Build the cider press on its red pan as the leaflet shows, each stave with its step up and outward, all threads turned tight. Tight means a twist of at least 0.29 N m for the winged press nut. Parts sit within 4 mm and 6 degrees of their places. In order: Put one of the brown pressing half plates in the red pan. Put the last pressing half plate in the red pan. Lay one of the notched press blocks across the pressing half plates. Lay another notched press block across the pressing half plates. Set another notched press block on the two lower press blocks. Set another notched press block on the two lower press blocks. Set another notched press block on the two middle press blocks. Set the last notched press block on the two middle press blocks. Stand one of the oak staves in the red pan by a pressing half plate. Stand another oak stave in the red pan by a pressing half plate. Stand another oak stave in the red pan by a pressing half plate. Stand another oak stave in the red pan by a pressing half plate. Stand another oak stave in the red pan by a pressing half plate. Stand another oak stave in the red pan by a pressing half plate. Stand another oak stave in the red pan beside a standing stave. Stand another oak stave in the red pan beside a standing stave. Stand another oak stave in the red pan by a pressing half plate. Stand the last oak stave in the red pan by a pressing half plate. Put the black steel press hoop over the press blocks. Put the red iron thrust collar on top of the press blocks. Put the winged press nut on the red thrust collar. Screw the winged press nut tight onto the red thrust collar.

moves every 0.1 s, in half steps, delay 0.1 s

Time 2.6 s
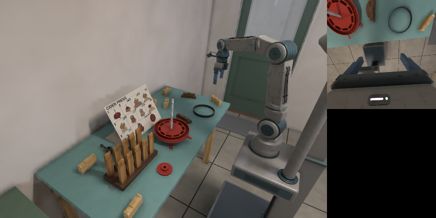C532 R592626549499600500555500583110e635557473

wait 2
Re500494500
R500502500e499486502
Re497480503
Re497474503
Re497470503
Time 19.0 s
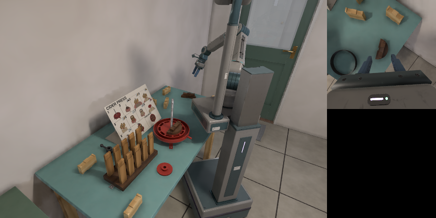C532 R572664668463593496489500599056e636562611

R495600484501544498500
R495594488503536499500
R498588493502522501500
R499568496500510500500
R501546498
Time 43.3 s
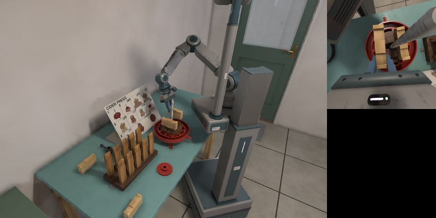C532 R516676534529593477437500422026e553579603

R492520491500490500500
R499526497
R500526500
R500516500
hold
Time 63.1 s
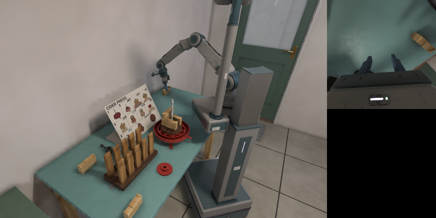C532 R510684636521598500493501600056e561576607

R485524613502426501500
R487524607502430501500
R487524599499436502500
R490522579499448502500
R492518552501464503500
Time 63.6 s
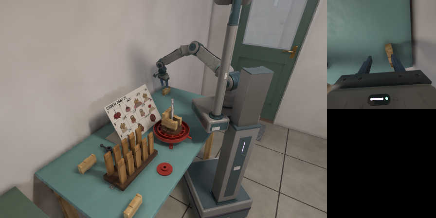C532 R507692669515598513429501570056e562593617

R493518527501480503500
R497526510502492501500
R497528501502498501500
R498514499
R500502500
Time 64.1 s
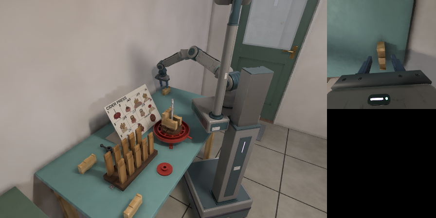C532 R505698676512598516417500556056e562602620

hold
hold
R501514498
R503528499500502500500
R504544501
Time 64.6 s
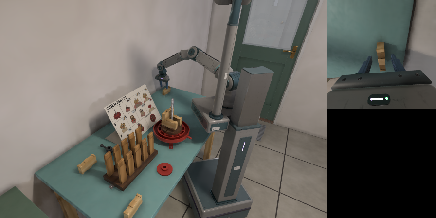C532 R505699676511598517417500556056e562602620

R502550501
R500544500
R498532499
R501518498
hold
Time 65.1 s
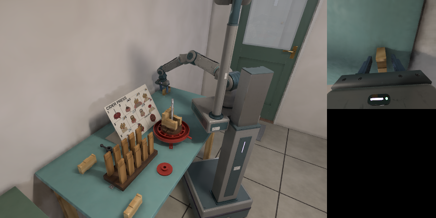C532 R506711676512598516418500557056e560610620

hold
hold
R499500502500500500460
R500500500500500500460
R500500500500500500460
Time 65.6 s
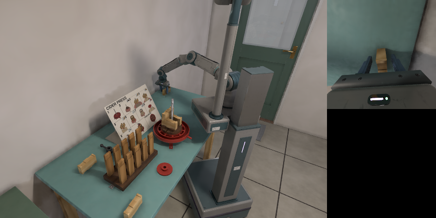C532 R506711676511598516418500557048e560611620

R500500500500500500474
hold
hold
R500492500
R500476500
R500462494
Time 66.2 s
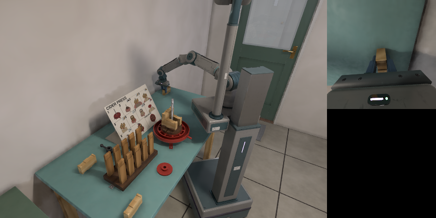C532 R506710676512598516418500557026e560611620

R499460485
R496456465e510450495
R495446442
R498436422
R503436413
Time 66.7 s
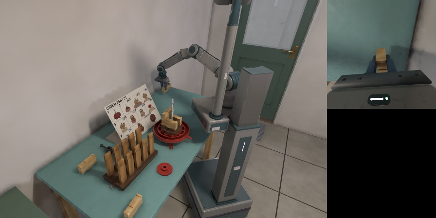C532 R505698667511598517418500557026e562597619

R506440409
R508442408
R509444404
R512446403
R514450402498498499500
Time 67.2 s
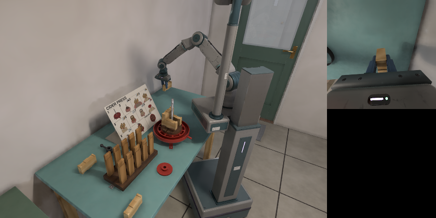C532 R507682642511598517418499557026e565574609

R516452402
R519452401
R519454401
R519456399
R521460400e520452452
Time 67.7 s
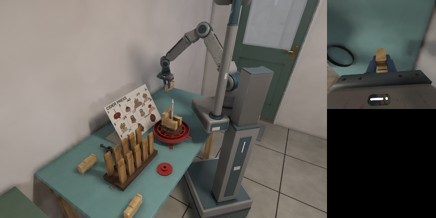C532 R511671618511598517417500556026e569556595

R523460400
R523462400
R522464398
R523466396
R526468397
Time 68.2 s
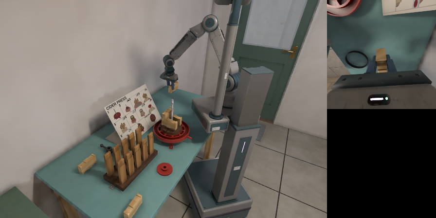C532 R518660588511598517417500556026e575544580

R526470397500498500500
R524472397
R524474397
R525476395
R525478395
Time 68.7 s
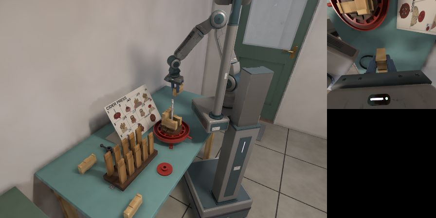C532 R525653560511598517417499555026e580535565

R523482394
R521486393
R517490392
R516494392
R509502392
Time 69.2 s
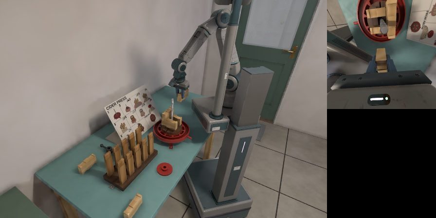C532 R530649532511598517417499555026e582532553

R498510392498498499500
R480524405
R458542426500498500500
R447556456
R444562486
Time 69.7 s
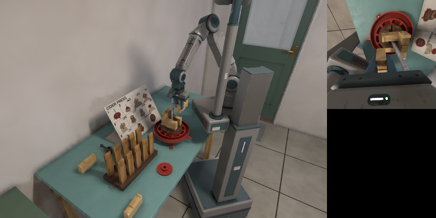C532 R525656507511598517416500554026e565539548

R456556505
R479544508
R492532504
R499526502
R499520502
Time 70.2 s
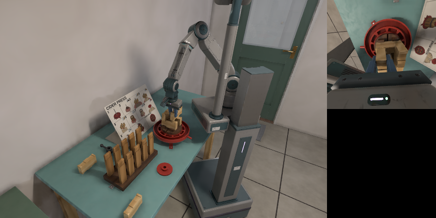C532 R518668507511598517416500554026e551549547

R499510502
hold
hold
R500500500
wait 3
R501506503
R501514504
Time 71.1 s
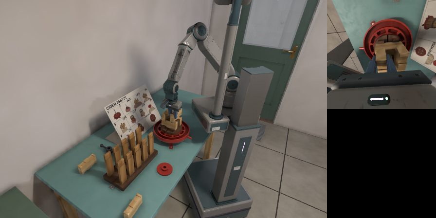C532 R518670507511598517416500554026e549551547

R499516502
R500516500
R500514500
R502512501
R500508500
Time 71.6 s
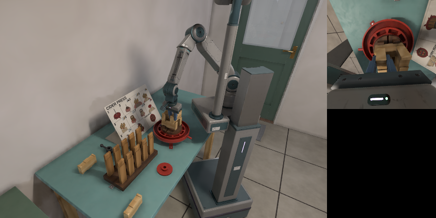C532 R517674508511598517416500554026e547553546

hold
hold
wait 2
R500504500499500502511
hold
hold
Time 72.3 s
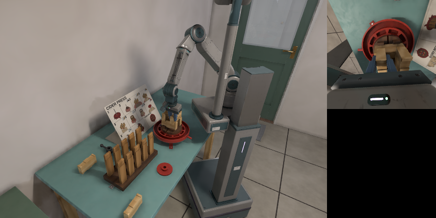C532 R517675508510598517416500554037e546553546

hold
R500490500
R499476497
R496452492
R495428490
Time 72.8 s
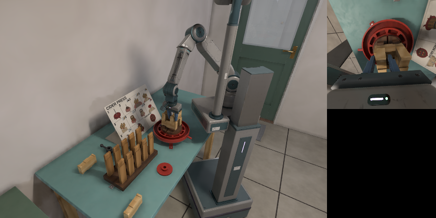C532 R517674508510598517416499554037e548552546

R494410492
R497402495e550464514
R497402497
R497406497
R499422497
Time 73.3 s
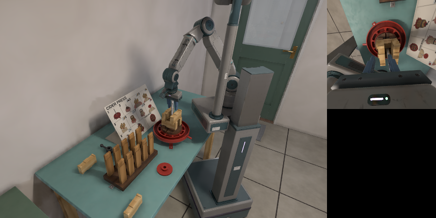C532 R516653506510598517416499554037e560543548

R501448498
R498472499
R498490499
R500498500
hold
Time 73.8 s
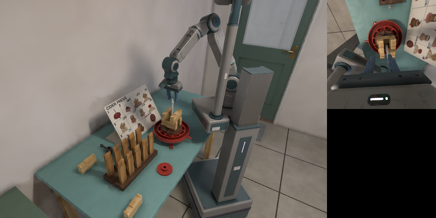C532 R516638505510598517416499554037e567539548

hold
B498500497
B492500487
B484500473
B475501457
R500500500 B467502443
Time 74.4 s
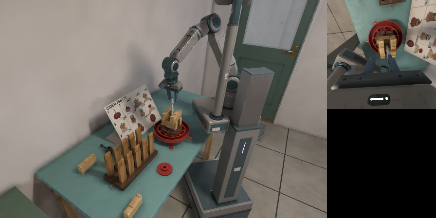C532 R516638505511598516418500557037e568539546

B461503432
B457504425
R500498500 B454504421
B452505420
R500500500 B452505421
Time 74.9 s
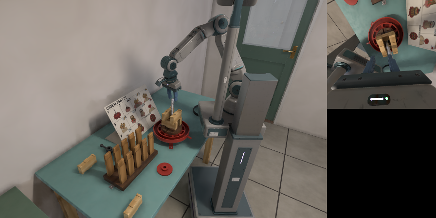C532 R516638508514598513433499574037e576539536

B454504425
B457504434
B462503442
B469503452
B477502466
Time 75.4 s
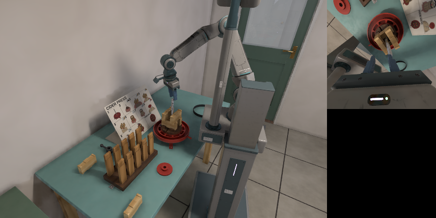C532 R517638511517598509455499589037e582539522

R500500500 B486502480
B494502494
B495502505
B490501515
B482501526
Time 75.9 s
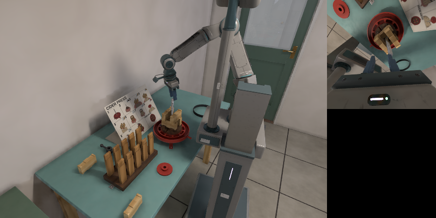C532 R517638511518598508461499592037e583539517

R498500493 B474501538
B467500549
B461499561
R499498496 B455498570
B450497576
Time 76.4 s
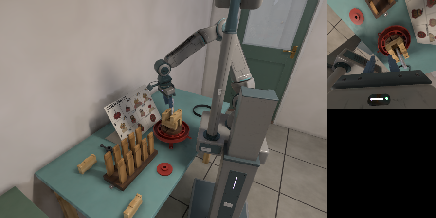C532 R509638489517598510452500588037e573539500

B446496581
B442495585
B440495587
B439494587
B439494587
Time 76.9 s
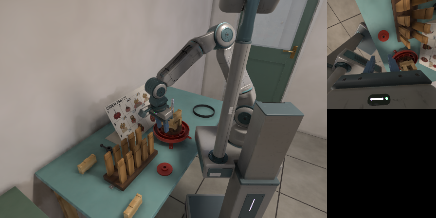C532 R501638427513598514428500570037e559539460

B439494584
B441494580
R502500501 B444494575
B448495569
B453496560
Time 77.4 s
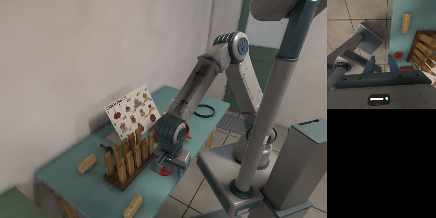C532 R512638365508598518410499544037e557539413

B458496552
B464497545
B471497535
R499500504 B478498525
R498500506 B486498515
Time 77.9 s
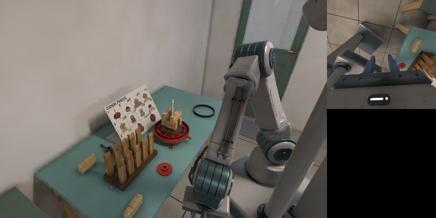C532 R528638329505598519404499527037e564539383

B494498507
R499498504 B504498508
B517498520
R499500502 B531499539
B543501559
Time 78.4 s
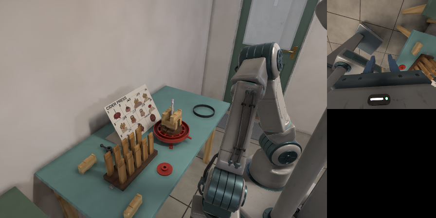C532 R532638323504598519403499523037e565539381

B552503572
R501500498 B559504578
B562505580
B562505578
B558505573
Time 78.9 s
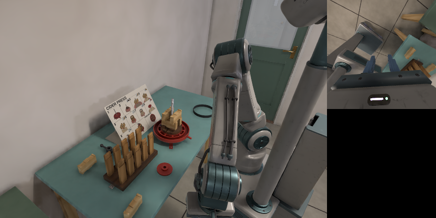C532 R528638328500598519400499501037e547539391

B552505564
B543504552
R500500500 B531503536
B516502519
hold
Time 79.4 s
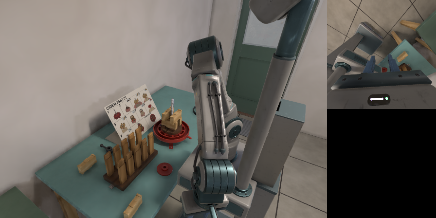C532 R525638330496598519402500480037e531539396

R503498499
hold
hold
hold
hold
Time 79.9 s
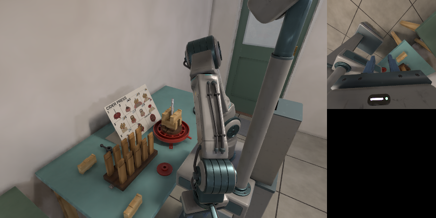C532 R524638330495598519402499479037e530539397

hold
R490506512498502499500 B500500500
R480516523498504499500
R466532542496506499500
R453546554492508498500
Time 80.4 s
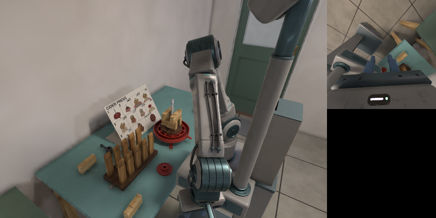C532 R523639332496598518402499480037e530538398

R444554564490510499500
R443556568490512499519
R443558566490514499500
R442560563490514499500
R442560563487516500500
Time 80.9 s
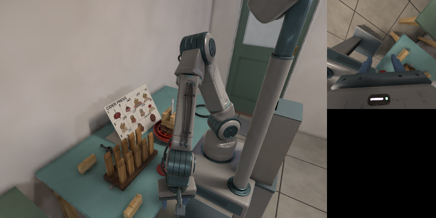C532 R508654349499599510400500490056e526538407

R444560564485518500500
R444560564483520501500
R442560563480524502500
R443560562473532504500
R441560561468540507500
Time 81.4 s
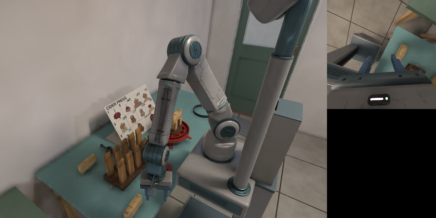C532 R492670366499600496400500508056e517542416

R441558561466542508500
R441558561468540509500
R443558560476532509500
R448556557485522508500
R461546542492512506500
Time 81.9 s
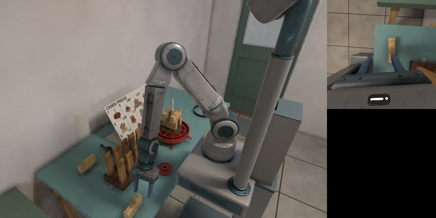C532 R477686382487595471409500542056e505550427

R476538528495506503500
R489534513
R496532505
R500520500
R501508498
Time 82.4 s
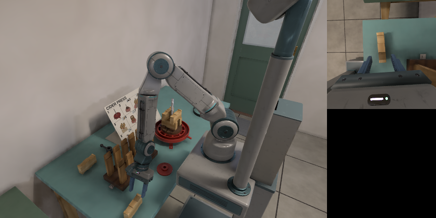C532 R470697389483593467412500548056e496559429

hold
hold
R498512499
R496528499
R497546497
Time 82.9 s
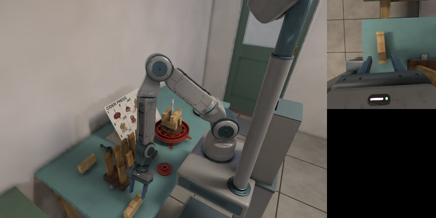C532 R470698389482593467412500548056e495560428

R496552499
R500546500
R500532500
R500516500
R500506500500500500460
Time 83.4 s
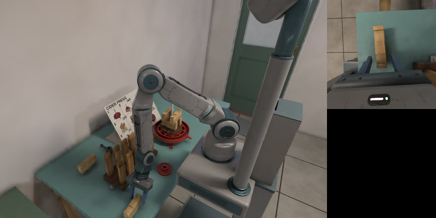C532 R470711389483593467412500548056e487570422

R502502501500500500460
R502500501500500500460
R500498500500500500475
R500496500
R500482500
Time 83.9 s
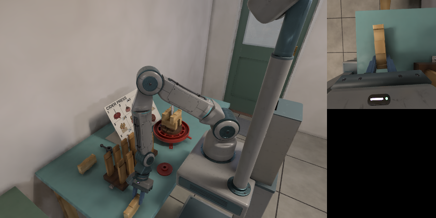C532 R470712389483593467412500548026e487571422

R501466503
R502458513
R502456528500502500500
R506444548500504500500
R510432566499504502500
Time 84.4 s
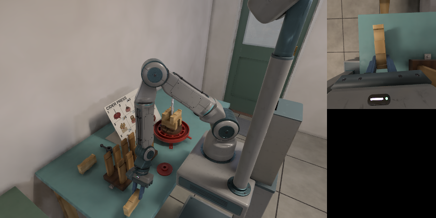C532 R470703391482593468412500548026e492564428

R514428576499506502500
R516432576498508499500
R516434574498510499500
R518436575500510500500
R521438578500512500500e606478597
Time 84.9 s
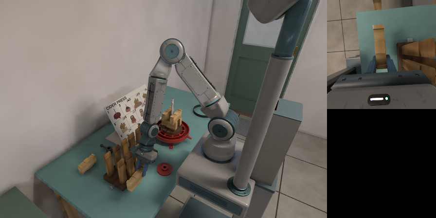C532 R474685411480593469416500554026e512551455

R522436583500514500500e617478581
R527434586498516499500e624476558
R528434589498516499500e628476541
R529436587497518501500
R530438589499520502500
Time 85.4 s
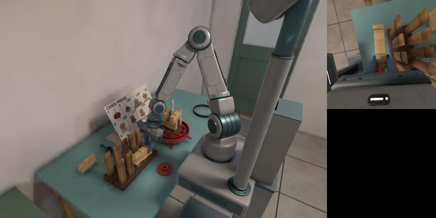C532 R481668433476593472423500564026e544544473

R534438593500522500500
R534440591500522500500
R536442591500524500500
R537444594500526500500
R540446592498526499500
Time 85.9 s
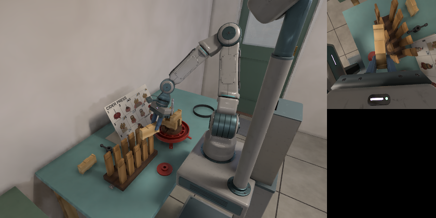C532 R490651457471593477437499578026e575541472

R540448592499528502500
R543452596500530500500
R546454594500532500500
R548456595500534500500
R549460595500536500500
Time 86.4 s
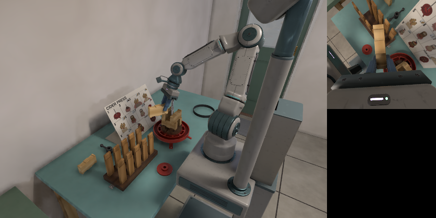C532 R502637482466593485460500592026e595541465

R551464596500538500500
R553470597500540500500
R558476596500544500500
R561484597500548500500
R561502593501554498500
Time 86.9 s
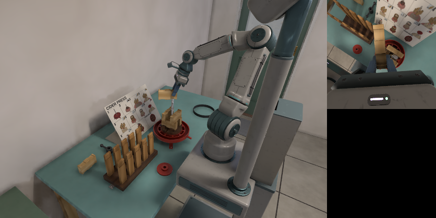C532 R515629505463593497492500600026e602540458

R559526586501560498500
R545552565502558501500
R524578531502550501500
R504588501501536498500
R486584479501522498500
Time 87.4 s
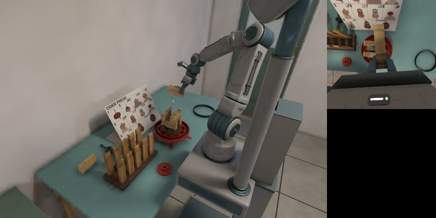C532 R530638527466593516545501589026e595538458

R483570476502510501500
R487550481
R495536490500500500500
R497530495
R499522497
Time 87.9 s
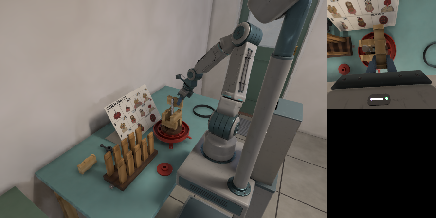C532 R527655523469593520554500584026e587539465

hold
R500502500
hold
hold
hold
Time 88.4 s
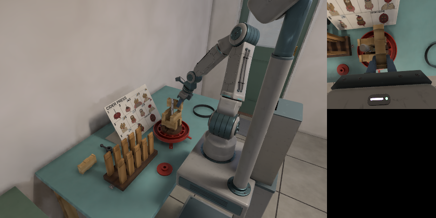C532 R527658523469593520554500584026e586539467

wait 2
R499508497
R497516495
R497520497
R500518500
R500516500
